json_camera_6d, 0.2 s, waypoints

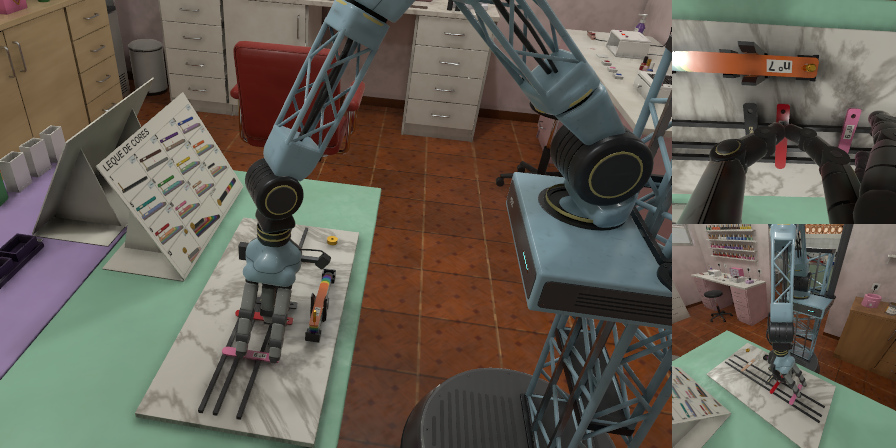R -120 170 1047, -6 83 55, -16 54 -83, 0, tips 0 -10 175, 30 113 166, 0 9 178, -30 113 166. Camera 778, 5 -83 -56
{"arm": {"position": [-0.120, 0.170, 1.047], "rotation": [0.985, 0.139, -0.100, -0.160, 0.540, -0.826], "gripper": 0.000, "thumb": [0.000, -0.010, 0.175], "index": [0.030, 0.113, 0.166], "middle": [0.000, 0.009, 0.178], "ring": [-0.030, 0.113, 0.166]}}

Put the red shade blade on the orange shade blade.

{"arm": {"position": [-0.119, 0.170, 1.047], "rotation": [0.985, 0.138, -0.101, -0.160, 0.540, -0.826], "gripper": 0.000, "thumb": [0.000, 0.008, 0.167], "index": [0.030, 0.105, 0.171], "middle": [0.000, -0.020, 0.162], "ring": [-0.030, 0.105, 0.171]}}
